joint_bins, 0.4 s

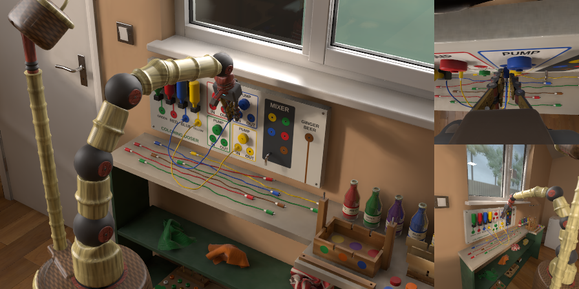R joints -13 6 18 77 10 55 -14, 682 189 264, 37 23 -90, 40 -91 -7, 12. Torso joints 12. Base. Camera -512 -1530 1346, 47 73 -50, 84 -54 0

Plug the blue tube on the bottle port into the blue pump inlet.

133 125 130 132 142 127 119 12 128 128 128 128
